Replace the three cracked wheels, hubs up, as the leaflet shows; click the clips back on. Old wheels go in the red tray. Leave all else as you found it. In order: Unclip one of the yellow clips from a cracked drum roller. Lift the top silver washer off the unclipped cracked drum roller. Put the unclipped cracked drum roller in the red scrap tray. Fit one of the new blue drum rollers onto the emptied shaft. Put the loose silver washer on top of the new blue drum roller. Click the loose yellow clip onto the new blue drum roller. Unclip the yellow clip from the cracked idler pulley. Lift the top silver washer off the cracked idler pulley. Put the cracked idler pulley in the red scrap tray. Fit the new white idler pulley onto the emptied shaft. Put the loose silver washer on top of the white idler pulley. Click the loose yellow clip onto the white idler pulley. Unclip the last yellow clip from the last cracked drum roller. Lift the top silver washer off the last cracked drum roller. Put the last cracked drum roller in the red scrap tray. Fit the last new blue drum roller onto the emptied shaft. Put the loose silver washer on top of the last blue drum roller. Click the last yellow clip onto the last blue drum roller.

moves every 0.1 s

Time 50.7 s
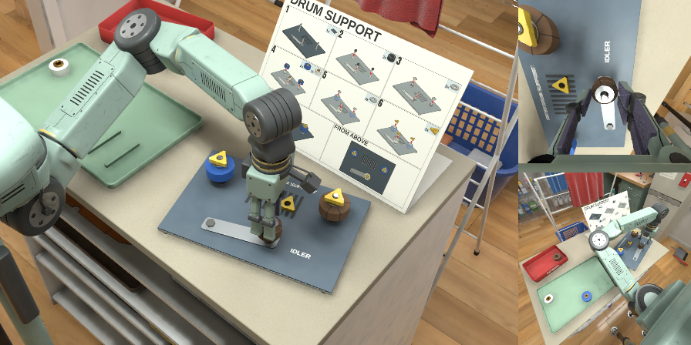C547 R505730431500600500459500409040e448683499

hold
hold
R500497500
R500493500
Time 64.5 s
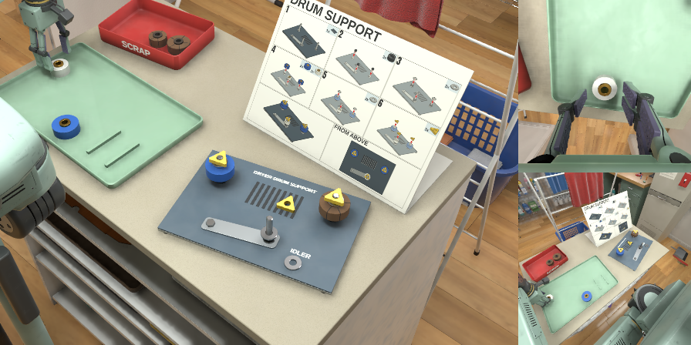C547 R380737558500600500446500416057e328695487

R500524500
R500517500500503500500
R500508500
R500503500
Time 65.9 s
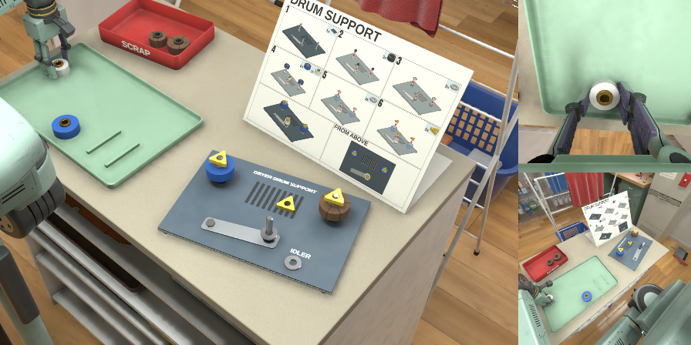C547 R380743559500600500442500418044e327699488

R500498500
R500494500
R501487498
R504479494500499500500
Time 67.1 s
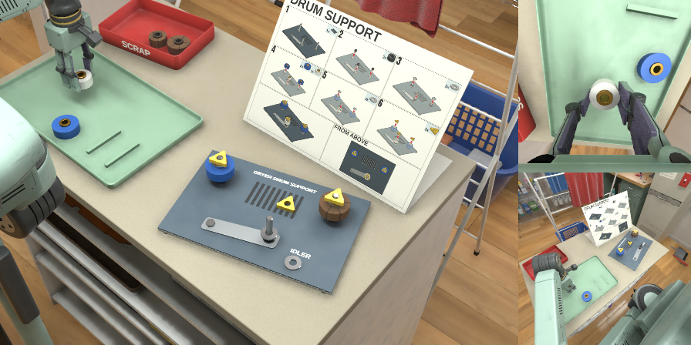C547 R403730529499600501446500416044e328688483

R539494455499498499500e511484504
R540494455499498499500e514495515
R539495456e518496519
R540495456499498500500e523497524
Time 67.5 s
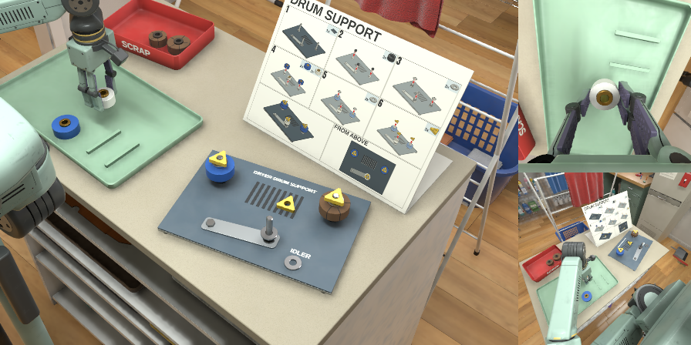C547 R419727511499600500448500415044e333683488

R541494456499498500500e529496528
R541494457499498499500e535501533
R541494457e539493528
R541494458499499499500e545489525
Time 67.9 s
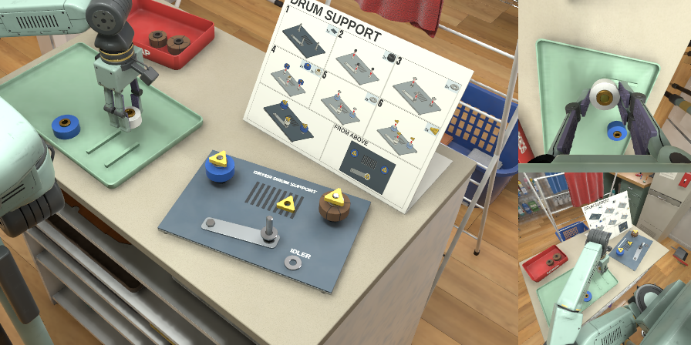C547 R436725493499600500450500413044e348681499

R542494458499498499500e553495529
R543494458499498499500e561499530
R543494459499498500500e566498525
R543494459e568497519
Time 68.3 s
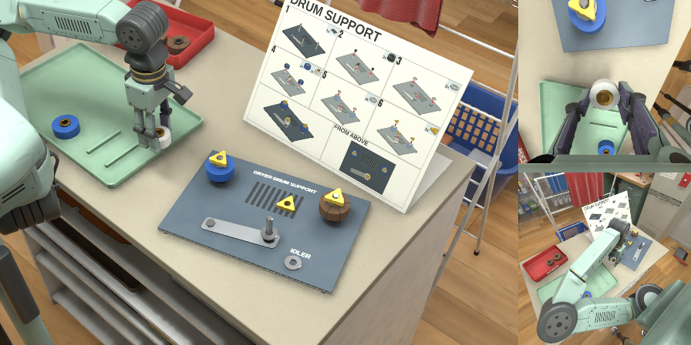C547 R453722476499600500453499412044e371678510

R544494458500498499500e575502516
R545494459e575503509
R545494460499498499500e575504502
R544494462e568499493
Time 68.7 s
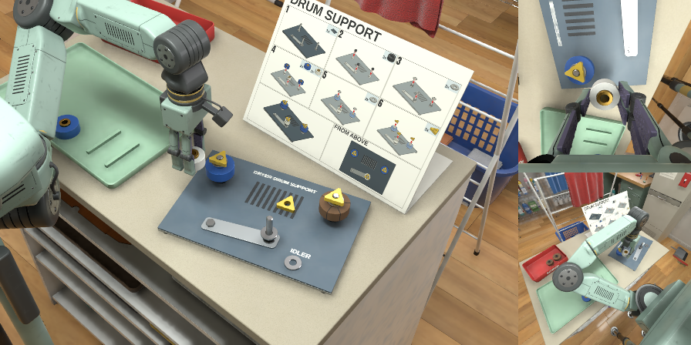C547 R471720459499600500455500411044e402678514

R545494462500498499500e568501488
R546494461500498499500e563497481
R546494462e561501477
R546494463500498499500e559504474
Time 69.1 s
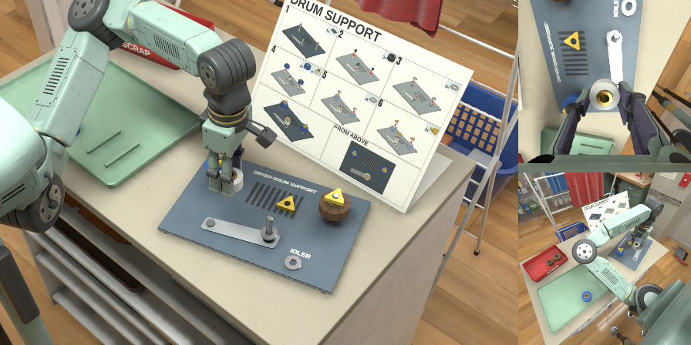C547 R489717444499600500457499410044e429677507

R543498466
R535506473
R525512481500499499500
R514517490
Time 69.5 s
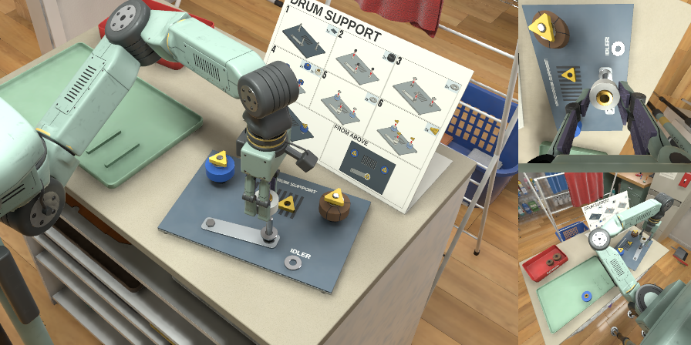C547 R504719432499600500459500409044e446678497

R507515497
R502508500499500499500
hold
hold
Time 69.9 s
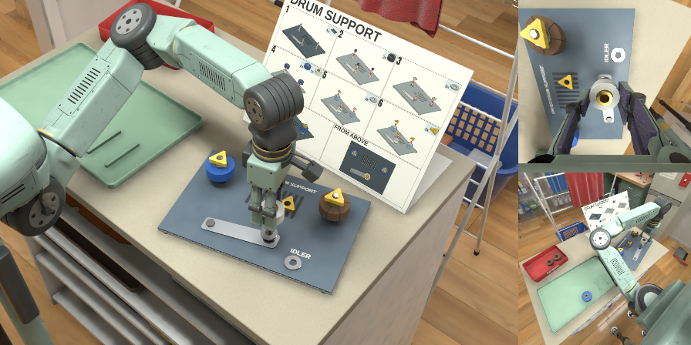C547 R506723431500600499459499409044e447680497

R499502501
R498505501
R498508501
R499510500
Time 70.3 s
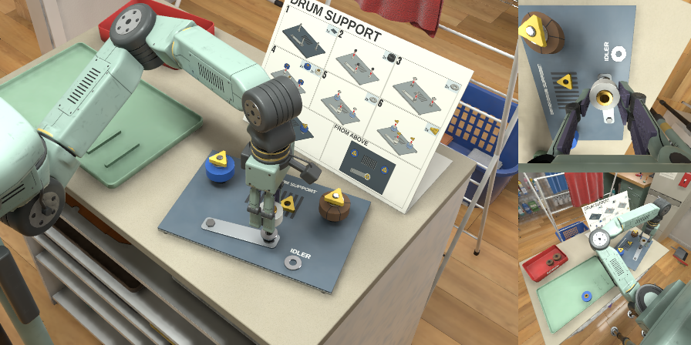C547 R505725431500600500459499409044e446680498

R500518500
R500525500
R500523500
R500514500
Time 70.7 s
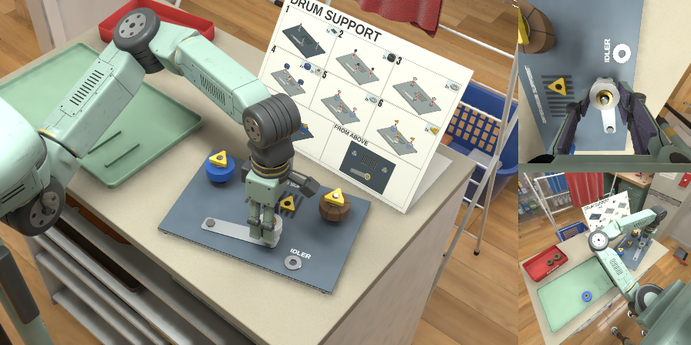C547 R505734431499600500459499409044e447684500

R500506500
hold
hold
R500500500500500500540
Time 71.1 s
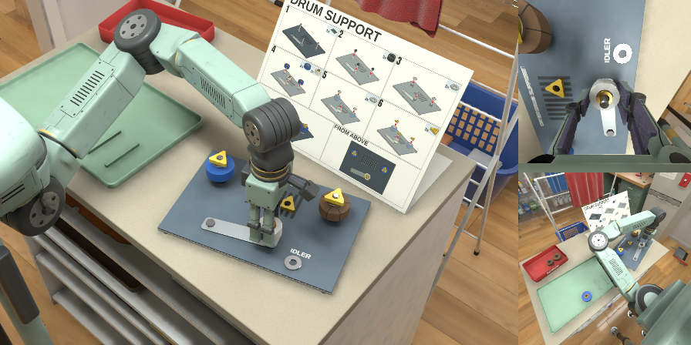C547 R505735431500600500459499409044e447685500

R500498500500500500540
R500492500500500500540
R500485500500500500536
R500477500
